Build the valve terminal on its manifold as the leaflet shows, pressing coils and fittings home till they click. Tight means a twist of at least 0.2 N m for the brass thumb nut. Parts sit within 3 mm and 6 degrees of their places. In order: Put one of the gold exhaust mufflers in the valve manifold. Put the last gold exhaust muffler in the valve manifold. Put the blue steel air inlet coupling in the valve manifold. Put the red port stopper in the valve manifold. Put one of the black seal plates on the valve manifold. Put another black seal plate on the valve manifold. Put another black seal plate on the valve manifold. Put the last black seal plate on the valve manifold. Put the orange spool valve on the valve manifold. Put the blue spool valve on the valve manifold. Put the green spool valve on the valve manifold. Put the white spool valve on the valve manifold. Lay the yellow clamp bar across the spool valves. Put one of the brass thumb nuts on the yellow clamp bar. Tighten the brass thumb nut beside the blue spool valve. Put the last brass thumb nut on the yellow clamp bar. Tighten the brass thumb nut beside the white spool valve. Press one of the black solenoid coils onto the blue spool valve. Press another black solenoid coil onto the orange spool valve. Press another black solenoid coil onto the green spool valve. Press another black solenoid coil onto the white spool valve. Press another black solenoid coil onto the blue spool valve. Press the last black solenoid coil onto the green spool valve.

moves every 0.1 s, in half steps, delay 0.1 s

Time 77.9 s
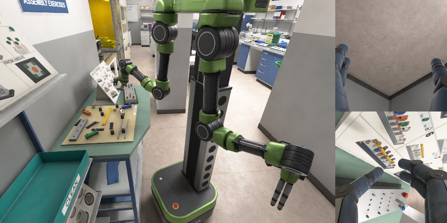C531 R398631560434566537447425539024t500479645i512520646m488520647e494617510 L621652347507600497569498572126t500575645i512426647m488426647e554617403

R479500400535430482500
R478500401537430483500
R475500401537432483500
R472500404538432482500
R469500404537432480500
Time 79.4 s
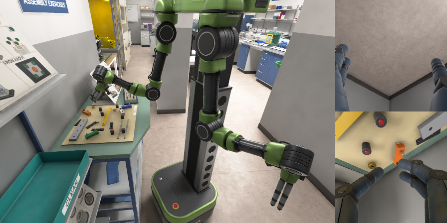C531 R378633501455589498470483406024t500479645i512520646m488520647e475614503 L621652347507600497569498572126t500575645i512426647m488426647e554617403

R463502435530442453500
R465502439527444451500
R466502441526444449500
R463504438523440460500
R460506432516432473500
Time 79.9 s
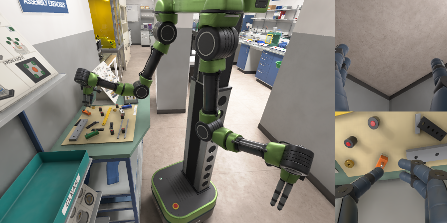C531 R370634488488599505511506401024t500479645i512520646m488520647e457607494 L620652347507600497569498572126t500575645i512426647m488426647e554617403

R458508426509426489500
R455510424503422497500
R452512424501420501500
R451518425500420503500
R451522428499422504500
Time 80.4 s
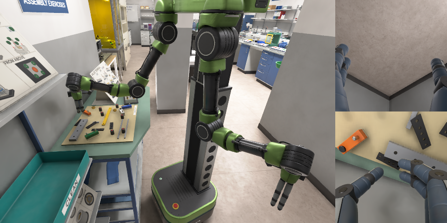C531 R361637472491599505562509422024t500479645i512520646m488520647e453604489 L621652347507600497569498572126t500575645i512426647m488426647e554617403

R453526433499426504500
R462532448499434504500
R470534465499444504500
R483526480497464503500
R493514493497482503500
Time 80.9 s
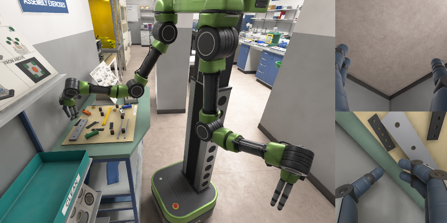C531 R353643461489599500590510457024t500479645i512520646m488520647e453603488 L621652347507600497569498572126t500575645i512426647m488426647e554617403

R499504499
hold
hold
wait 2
R501500504
hold
